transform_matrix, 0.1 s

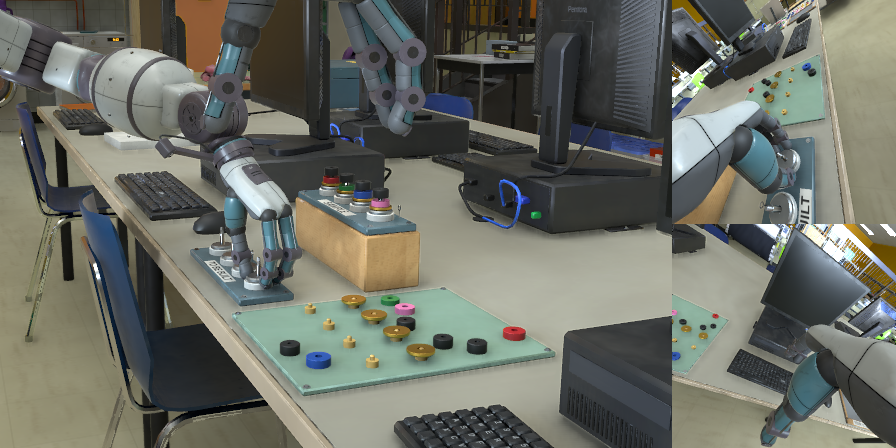R 585 -420 342, 0 0 -100, 100 0 0, 119, tips 21 -14 152, 30 130 154, 6 130 155. L 618 208 29, 1 1 -100, -62 78 0, 31, tips 21 -31 153, 34 -83 155, 9 -82 155. Base. Camera 459 -1159 428, 19 95 -23, 98 -20 1
right matrix: 0.001 1.000 -0.001 0.585 1.000 -0.001 0.000 -0.420 0.000 -0.001 -1.000 0.342; gripper: 0.119; thumb: 0.021 -0.014 0.152; index: 0.030 0.130 0.154; middle: 0.006 0.130 0.155
left matrix: -0.784 -0.621 0.006 0.618 -0.621 0.784 0.008 0.208 -0.010 0.002 -1.000 0.029; gripper: 0.031; thumb: 0.021 -0.031 0.153; index: 0.034 -0.083 0.155; middle: 0.009 -0.082 0.155
base: 0.000 0.000 0.000

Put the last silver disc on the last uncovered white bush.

left matrix: -0.784 -0.621 0.005 0.618 -0.621 0.784 0.008 0.208 -0.009 0.003 -1.000 0.030; gripper: 0.016; thumb: 0.021 -0.033 0.153; index: 0.034 -0.082 0.155; middle: 0.009 -0.081 0.155
